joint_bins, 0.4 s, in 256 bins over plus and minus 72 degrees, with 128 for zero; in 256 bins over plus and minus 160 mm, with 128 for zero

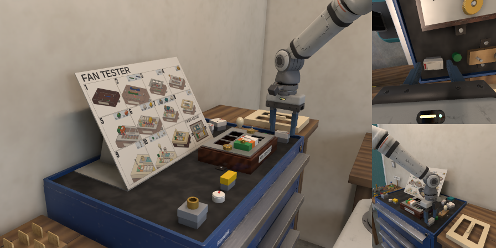R joints 25 10 120 0 51 -116, 435 -175 43, 0 1 -100, 100 2 0, 57. Torso joints 476. Camera 48 828 389, 59 -75 -30, -78 -62 1

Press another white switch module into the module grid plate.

128 129 128 128 127 128 85 128
